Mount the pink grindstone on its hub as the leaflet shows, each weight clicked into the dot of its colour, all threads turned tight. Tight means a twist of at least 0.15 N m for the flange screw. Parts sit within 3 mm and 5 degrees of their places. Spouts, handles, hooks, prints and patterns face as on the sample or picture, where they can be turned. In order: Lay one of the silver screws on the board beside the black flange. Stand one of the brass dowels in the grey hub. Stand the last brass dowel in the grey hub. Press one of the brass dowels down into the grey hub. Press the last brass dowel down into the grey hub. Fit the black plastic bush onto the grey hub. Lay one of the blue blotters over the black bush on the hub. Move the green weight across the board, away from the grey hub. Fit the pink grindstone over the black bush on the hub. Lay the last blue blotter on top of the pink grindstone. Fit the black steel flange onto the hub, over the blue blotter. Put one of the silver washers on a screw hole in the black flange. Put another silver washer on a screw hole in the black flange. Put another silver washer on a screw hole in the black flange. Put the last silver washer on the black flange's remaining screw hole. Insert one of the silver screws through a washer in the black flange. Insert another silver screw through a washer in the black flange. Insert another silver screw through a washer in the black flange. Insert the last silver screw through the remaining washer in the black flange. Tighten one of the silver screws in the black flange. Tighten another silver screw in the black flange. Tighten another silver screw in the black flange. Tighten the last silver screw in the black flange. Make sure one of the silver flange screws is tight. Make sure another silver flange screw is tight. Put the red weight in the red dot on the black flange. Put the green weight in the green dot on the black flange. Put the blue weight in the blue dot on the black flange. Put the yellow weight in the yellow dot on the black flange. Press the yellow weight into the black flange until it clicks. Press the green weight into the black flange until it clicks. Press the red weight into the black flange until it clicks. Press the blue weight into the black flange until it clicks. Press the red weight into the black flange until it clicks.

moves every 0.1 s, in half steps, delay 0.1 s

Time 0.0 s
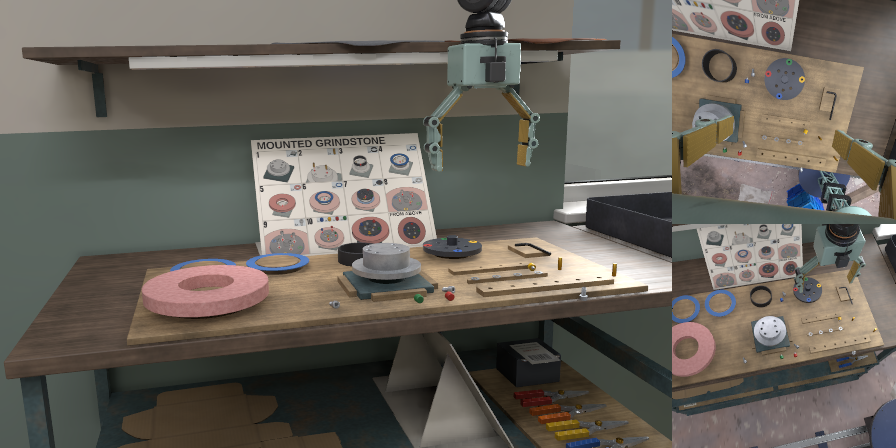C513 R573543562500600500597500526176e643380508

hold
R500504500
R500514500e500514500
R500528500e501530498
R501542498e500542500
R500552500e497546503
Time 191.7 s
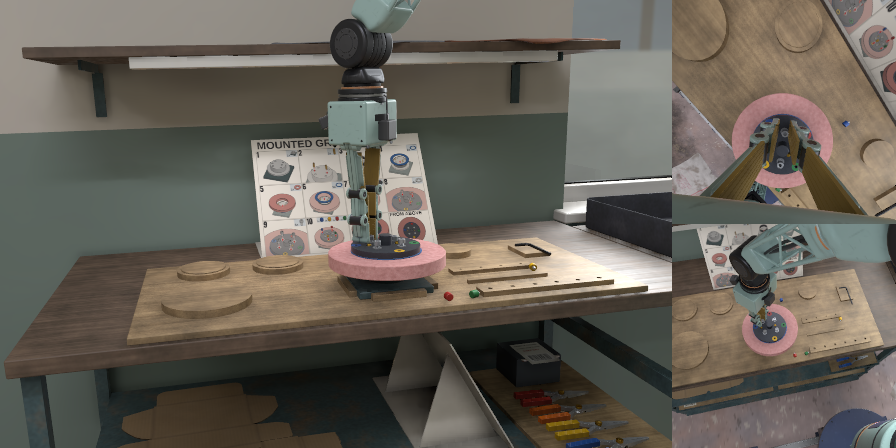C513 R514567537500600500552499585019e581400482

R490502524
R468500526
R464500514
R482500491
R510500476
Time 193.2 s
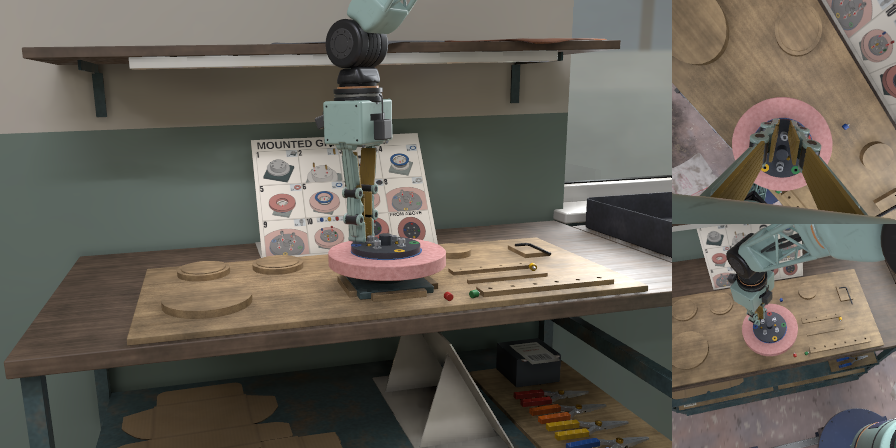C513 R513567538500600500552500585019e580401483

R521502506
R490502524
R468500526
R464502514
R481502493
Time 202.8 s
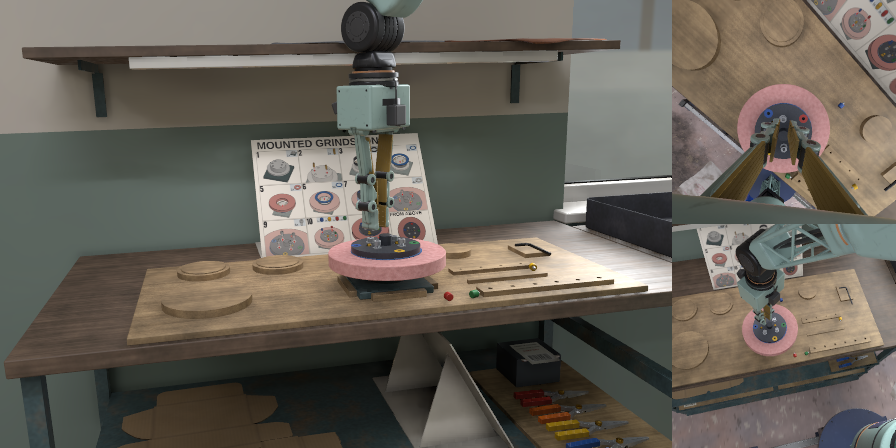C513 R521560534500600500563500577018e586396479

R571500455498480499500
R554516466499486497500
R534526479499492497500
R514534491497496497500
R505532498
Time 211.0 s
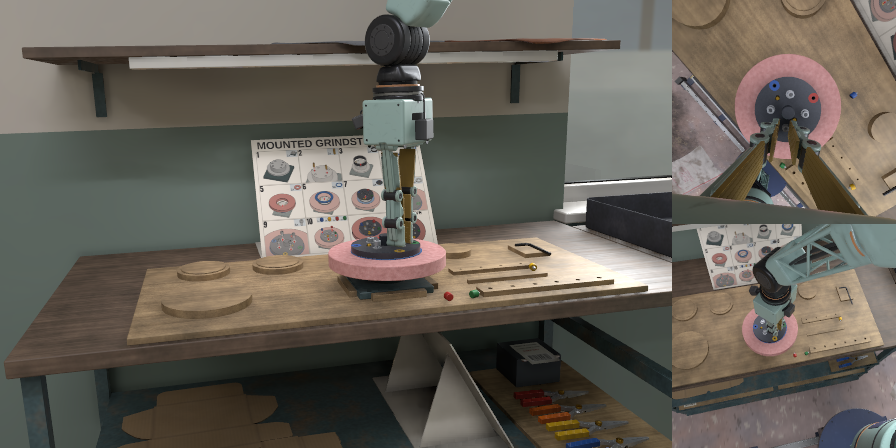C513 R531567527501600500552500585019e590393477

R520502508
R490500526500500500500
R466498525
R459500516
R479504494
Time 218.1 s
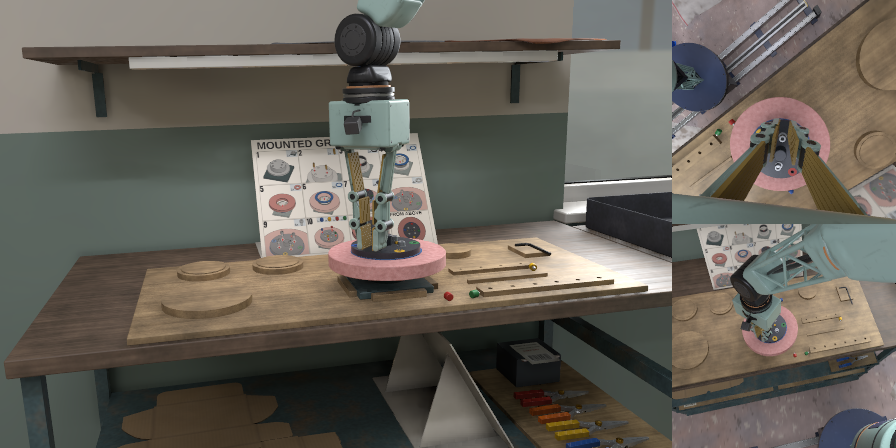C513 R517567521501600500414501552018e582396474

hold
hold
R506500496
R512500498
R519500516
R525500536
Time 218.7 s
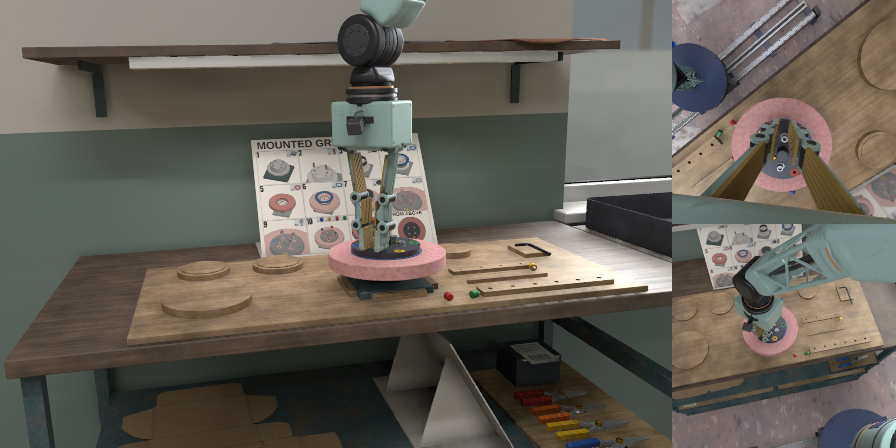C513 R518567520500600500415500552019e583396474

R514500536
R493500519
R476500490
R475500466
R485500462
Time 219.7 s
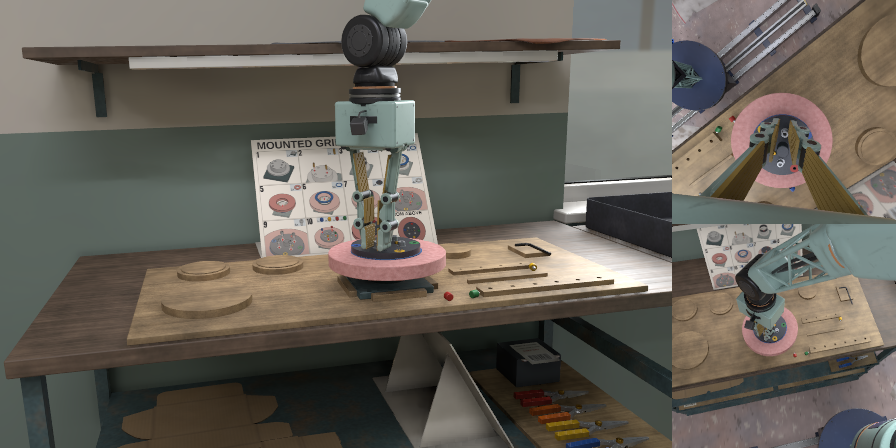C513 R519567522500600500414499552019e584396475

R476498490
R474500468
R486502464
R507502481
R524500510
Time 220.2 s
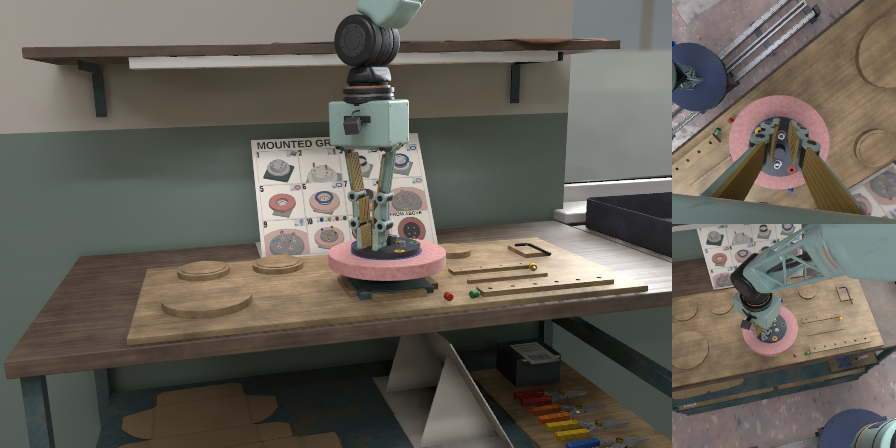C513 R517567521501600500415501552018e582396474

R527498534
R514500536
R493500519
R474500490
R475500466
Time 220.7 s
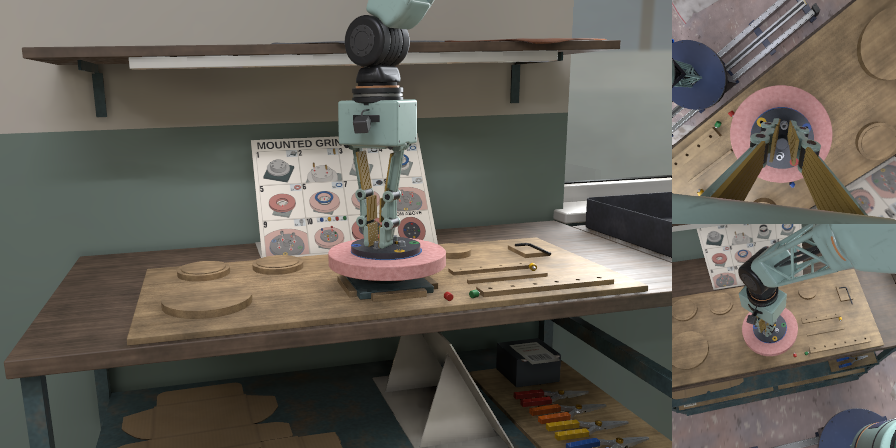C513 R519567526500600499415500552018e584396477

R486502464
R509500482
R526500510
R525500534
R514500536
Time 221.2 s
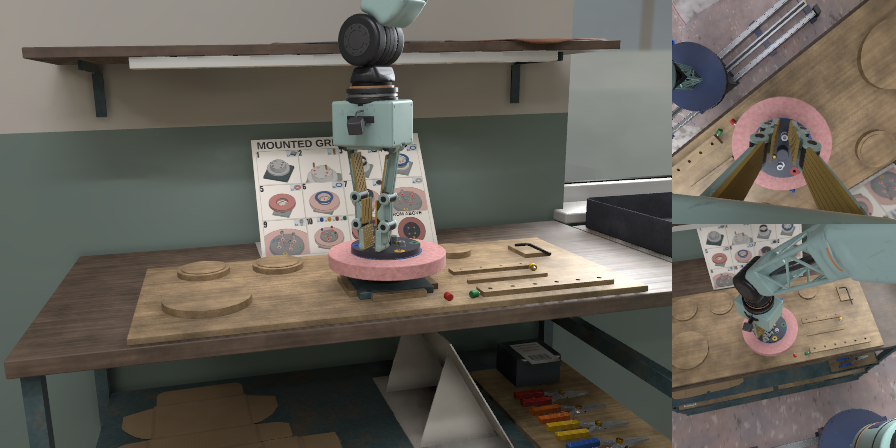C513 R518567522500600501415499552020e583395474

R493500519
R474502490
R473502466
R486502464
R507504481
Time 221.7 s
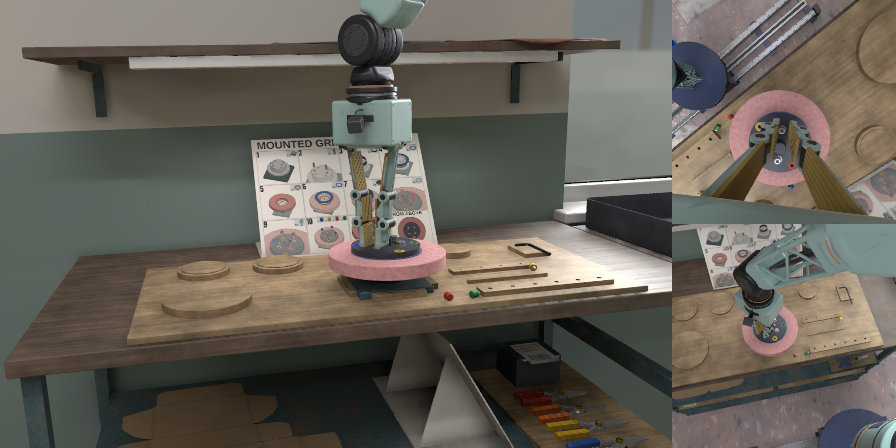C513 R517566523501600500415501552019e582397475

R526500510
R527498534
R514500536
R493500519
R474500490
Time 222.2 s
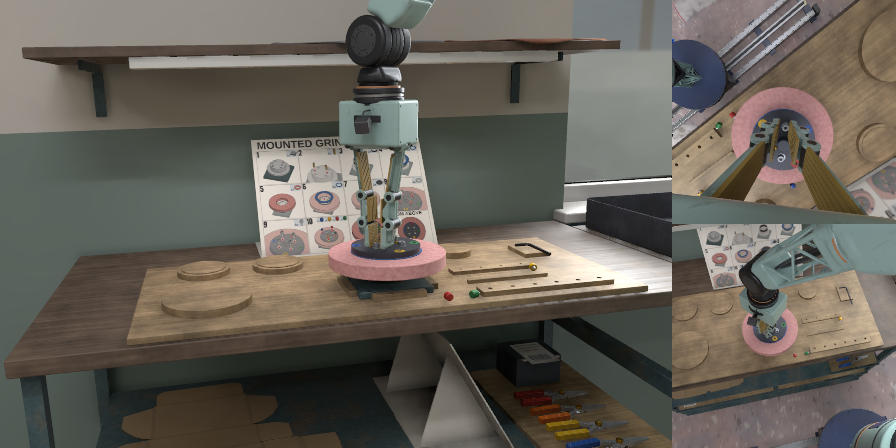C513 R520567526499600500415500552018e584396477

R473500466
R486502464
R507502481
R526502510
R527500534
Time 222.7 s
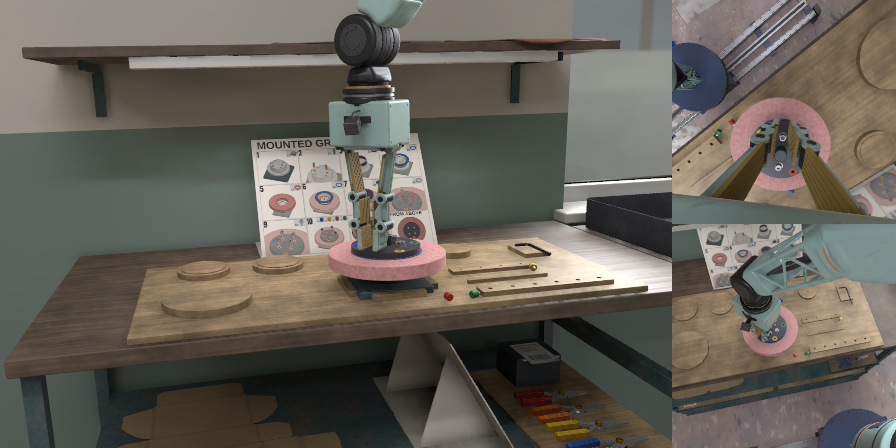C513 R517567521501600500415500552018e582396474

R512502535
R493502519
R474502490501500498500
R472500467
R477502472
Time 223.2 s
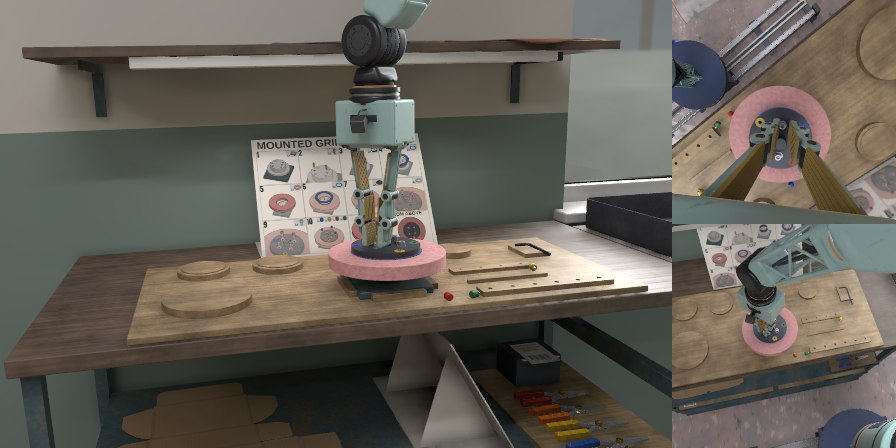C513 R519567525500600499415501552019e583397477

hold
R494500500
hold
R498500499
R507500494
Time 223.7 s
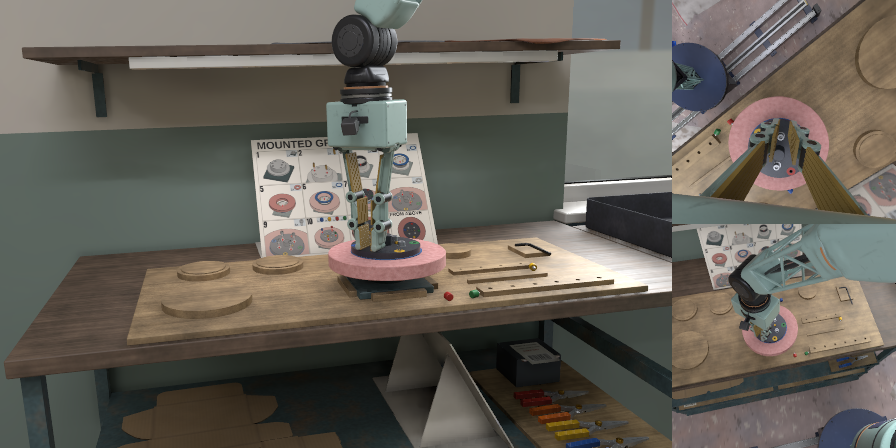C513 R516567521501600500415501552019e581397474

R519500495
R527498513
R525500534
R511502532
R493502519
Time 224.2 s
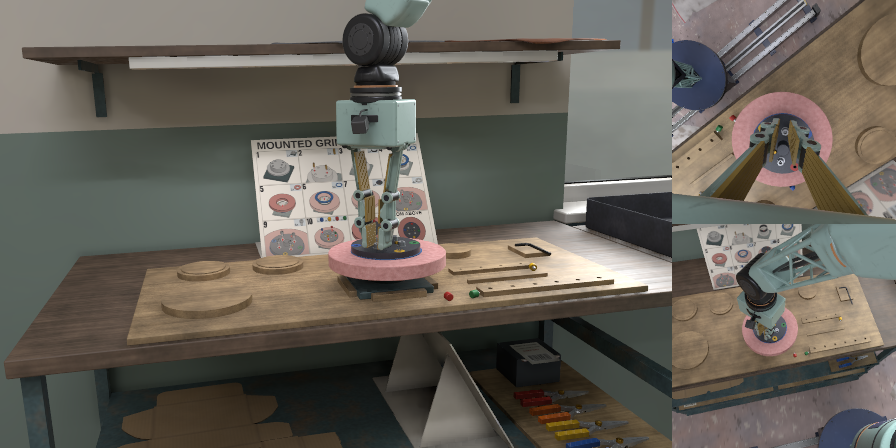C513 R520567524499600500414499552019e584395475

R476502490
R475502466
R488502465
R508502480
R524500510
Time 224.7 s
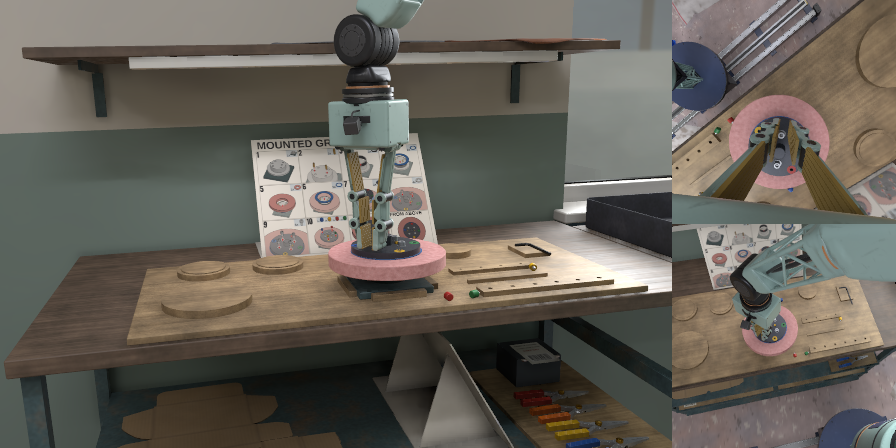C513 R517567521501600500415501552018e582396474

R525498534
R516500541
R496500522
R476502490
R473500466
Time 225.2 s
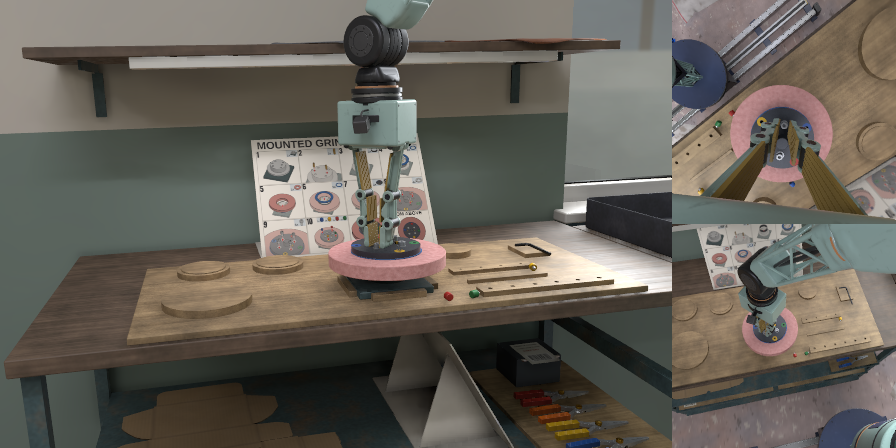C513 R520567526500600499415500552018e584396477

R486502464
R507502481
R526500510
R526498532
R516500536
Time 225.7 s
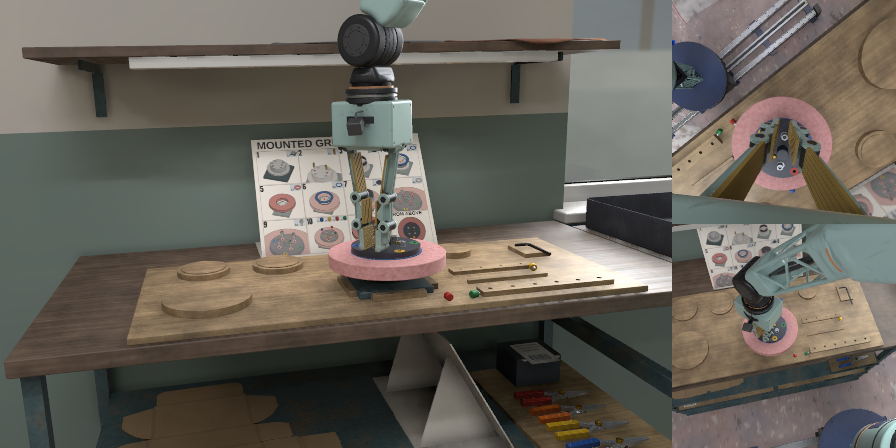C513 R518567521500600501414500552020e583395474

R492502520
R476502490
R475500466
R486502464
R507502481
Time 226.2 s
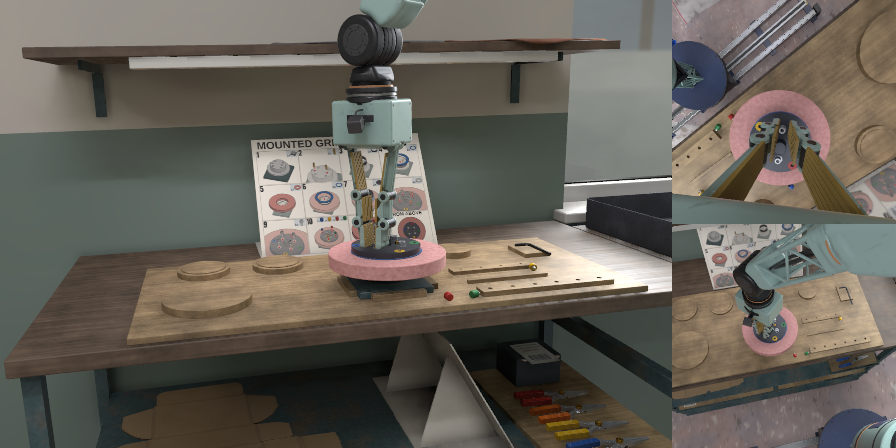C513 R517567523501600500415501552019e582397475

R526500510
R525500534
R514500536
R493500519
R476500490
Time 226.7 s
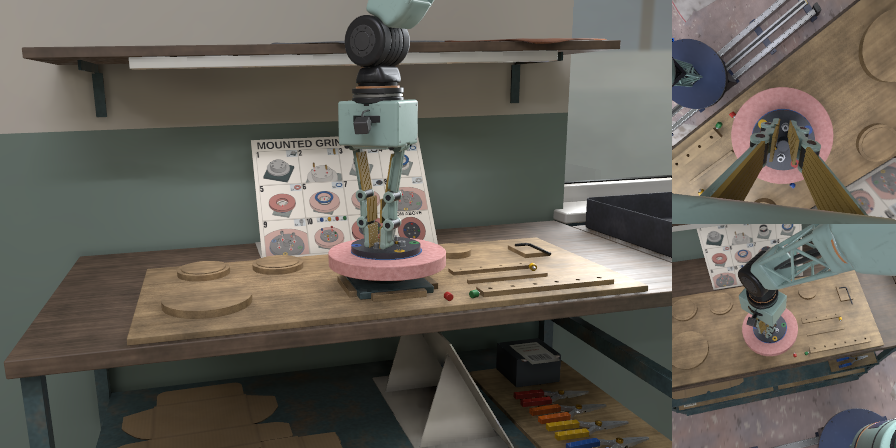C513 R520567526499600500415500552018e584396476

R474502468501496498500
R486502475502468501500
R510502497502438501500
R517500505499424502500
R512500503497420501500
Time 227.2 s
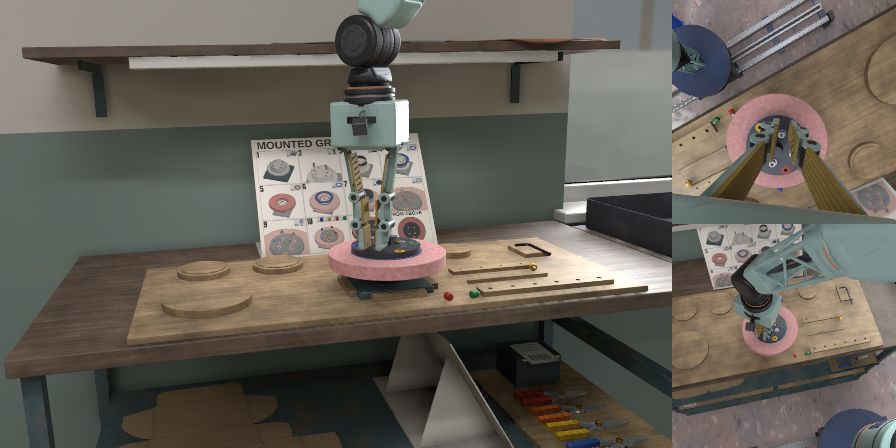C513 R518567522501600501405501531018e582396475

R506500500500420500500
R506500500500420500500
R506500500500432500482
R504500501500464500500
R500500500500490500500
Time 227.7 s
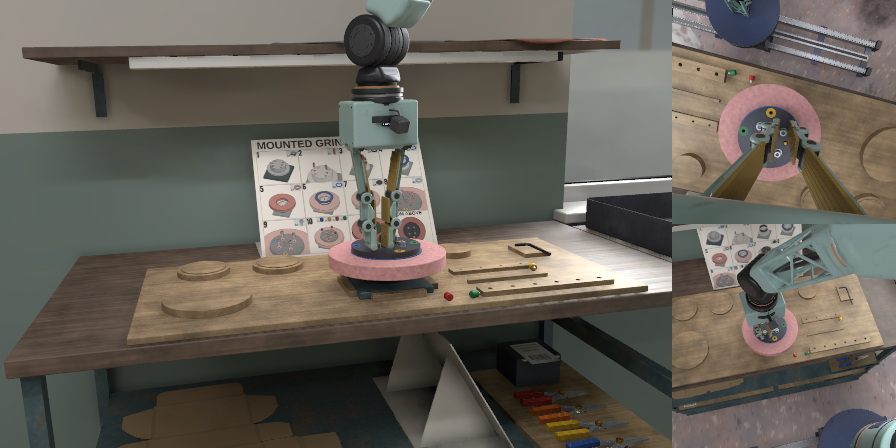C513 R520567523500600500408500461017e584395475

hold
R500500500500512500500
R496498500500544500500
R494498500500570500500
R494500500500578500500
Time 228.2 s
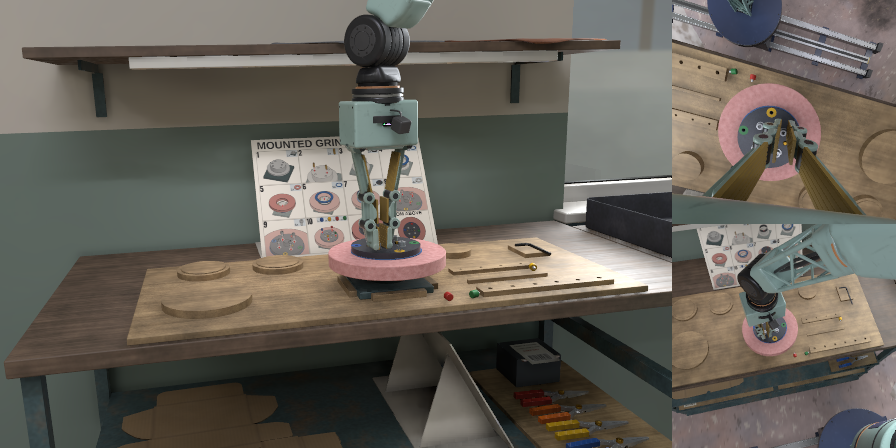C513 R520567523500600500405500470011e584395475

R494500500499576502500
R496500500499552502500
hold
R500500500500504500500
hold
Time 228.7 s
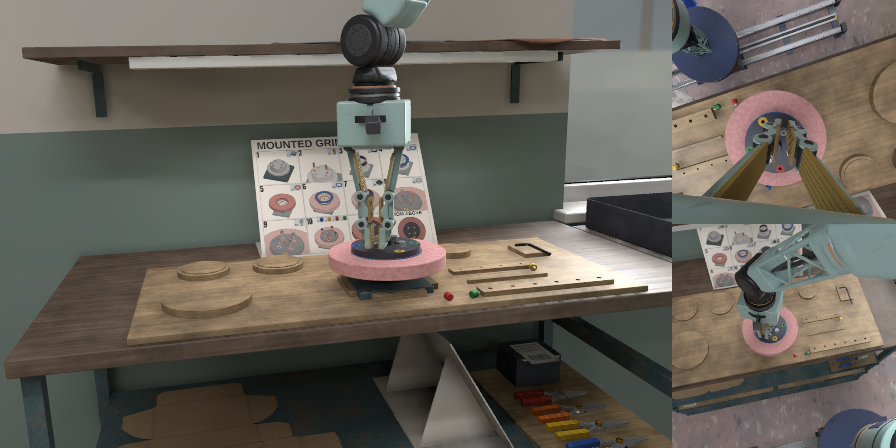C513 R519567523500600500402500521012e583396475

R500500500500504500500
R497500501500528500500
R497500501500554500500
R495500502500568500500
R495500502502568501500
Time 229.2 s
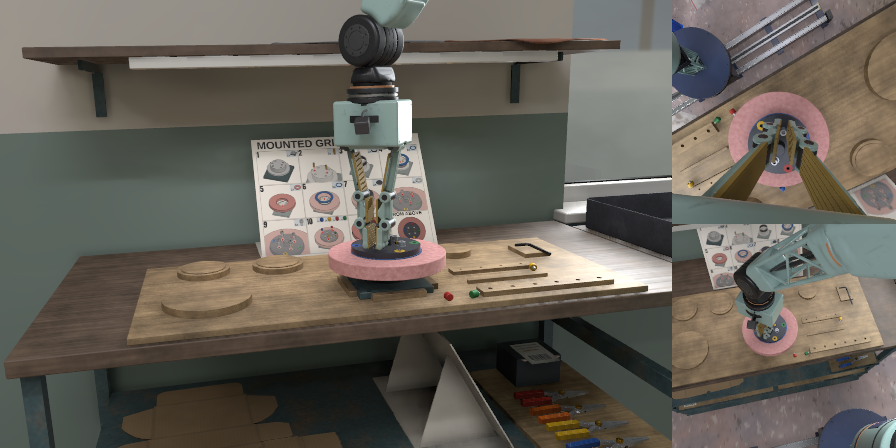C513 R518567523501600500411501546012e583396475

R497500501502544501500
hold
hold
R499500502498530499500
R499500504500560500500
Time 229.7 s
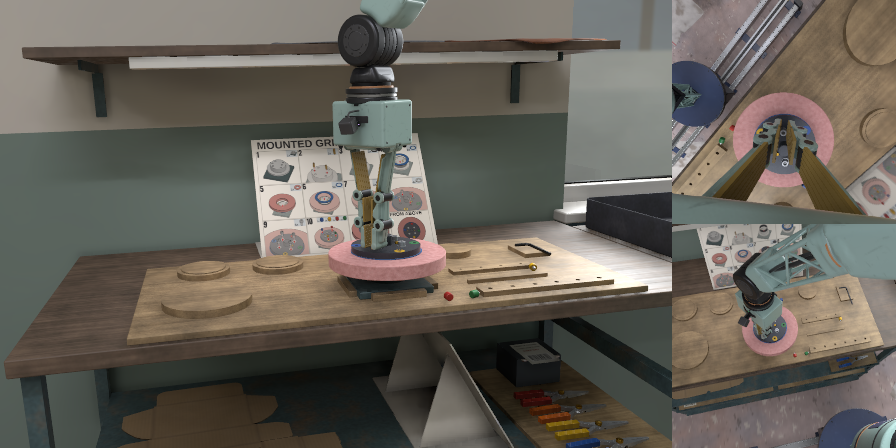C513 R518567523500600500428500569011e583396475

R498500506500570500500
R498500506501570503500
R498500506500572500500
R498500506500568500500
R499500504500544500500
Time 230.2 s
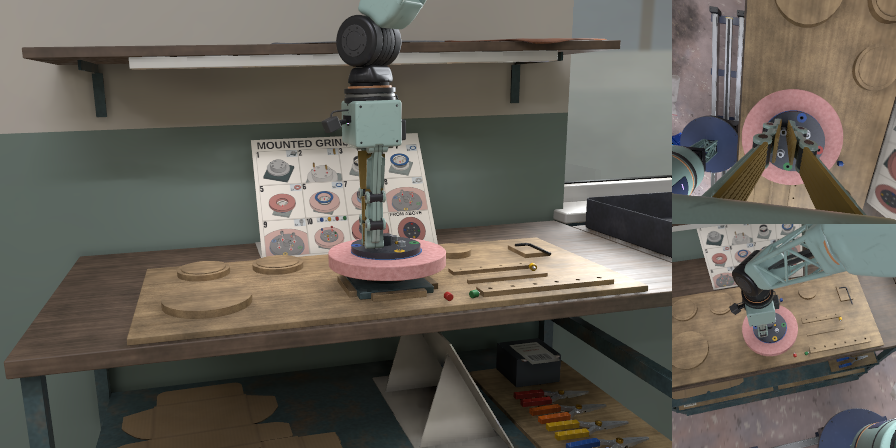C513 R517567525501600500484501599012e582397476

hold
hold
hold
R500500500500500500510
R500500500500500500506
hold
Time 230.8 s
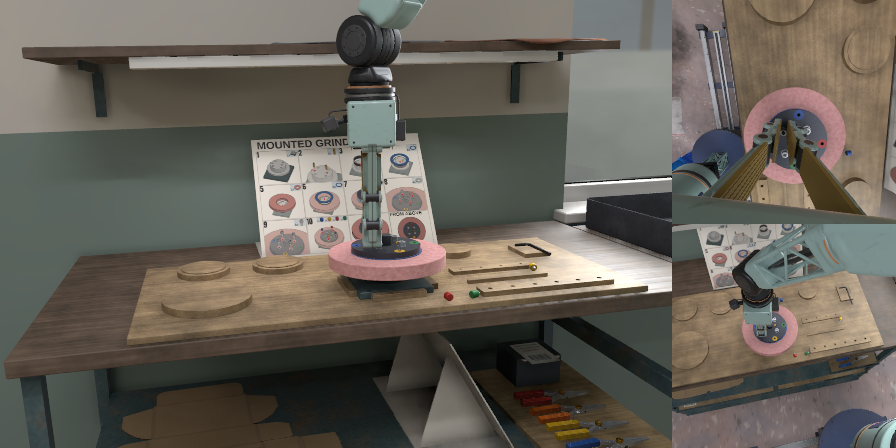C513 R517567525500600500497500600012e582397476

hold
R500502500500482500500
R501502496500448500500
R502500494500424500500
R503500493500416500500
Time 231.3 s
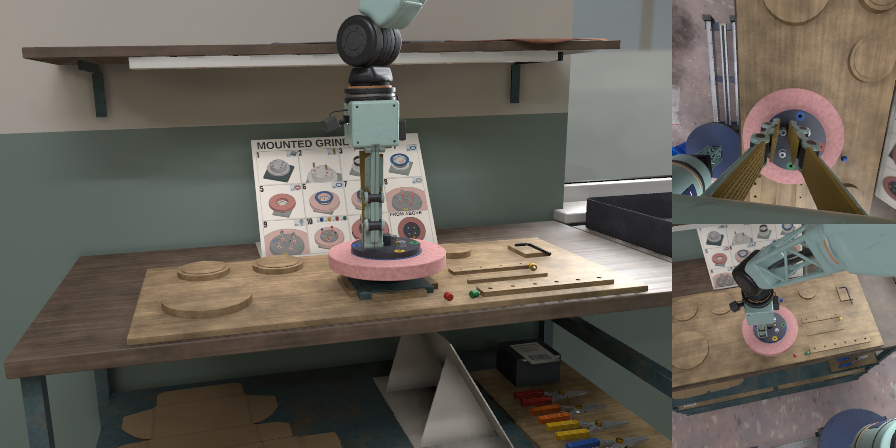C513 R517567525500600500487500599018e582397476

R503500493500416500500
R504500495500418500500
R506500496500420500500
R506500496500420500500
R506500496500420500500
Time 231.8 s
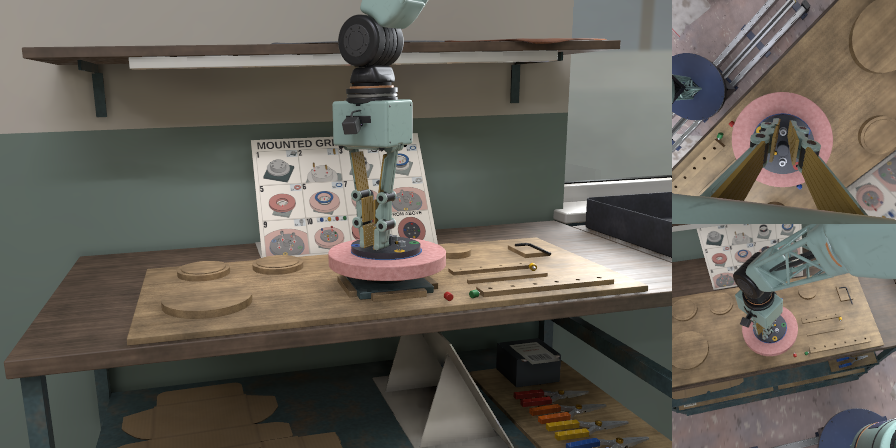C513 R518567523500600500417500556018e583396475

R505500498500420500500
R506500500500420500500
R506500500500420500500
R506500500500422500500
R506500502500440500482
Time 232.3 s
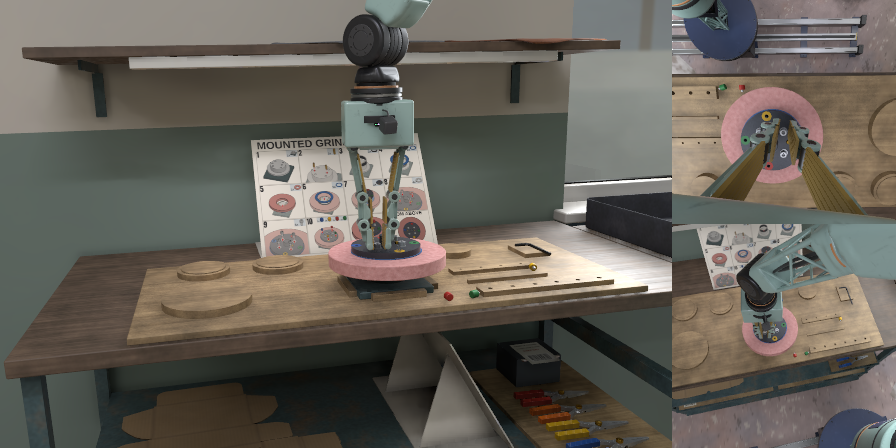C513 R520567523500600500401500483018e584395475

R504500501500470500500
hold
hold
R500500500
hold
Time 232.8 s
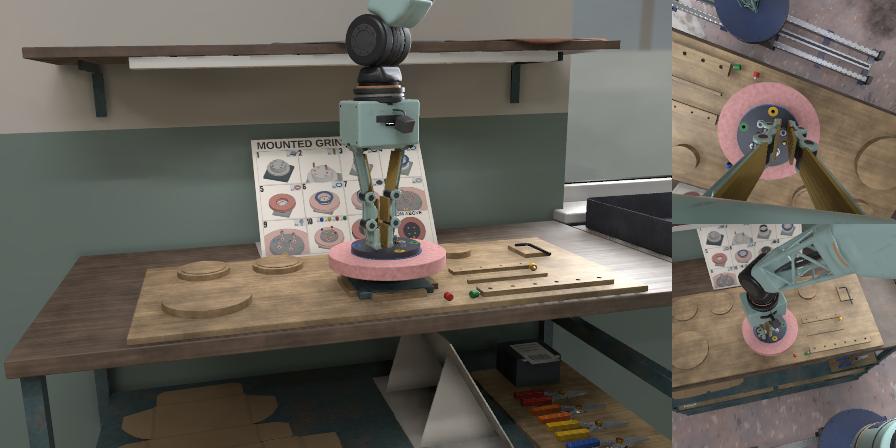C513 R521567523499600500410500457012e585395475

R498500499500518500500
R496500499500550500500
R494500500500574500500
R494500500500580500500
R496500500499572502500
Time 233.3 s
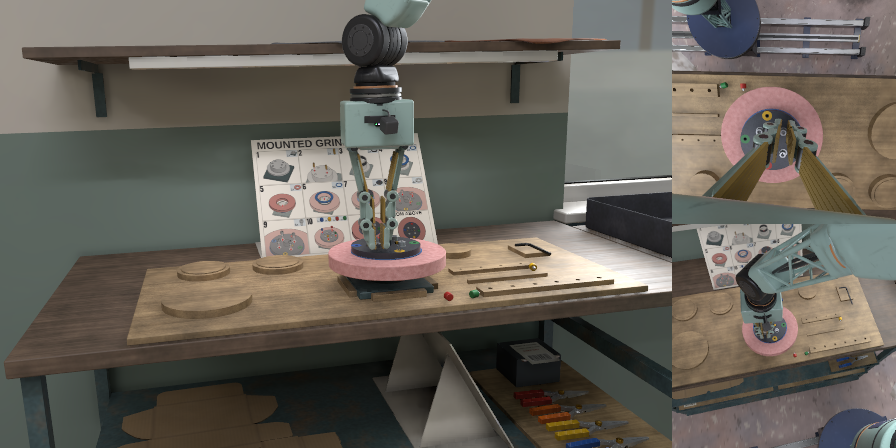C513 R520567523501600501400501495011e584395475

R497500501499544502500
hold
R500500500
hold
R500500500500508500500
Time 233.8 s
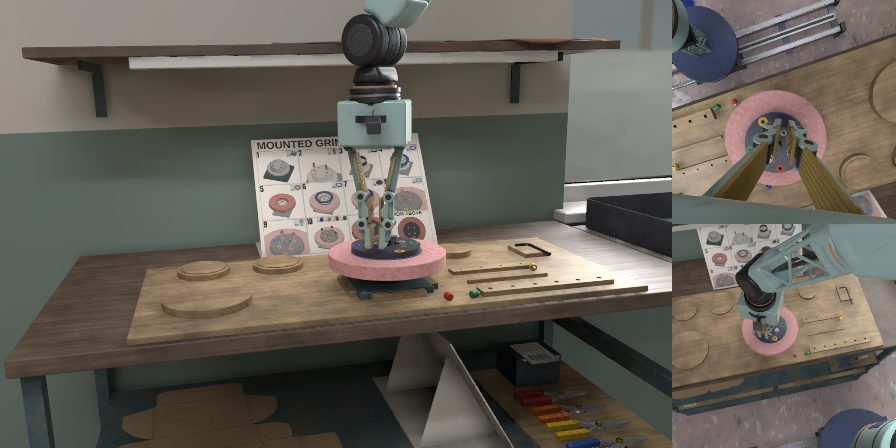C513 R519567523500600500402500521011e584396475

R497500501500532500500
R496500500500558500500
R495500502500570500500
R497500503500564500500
R499500502500538500500
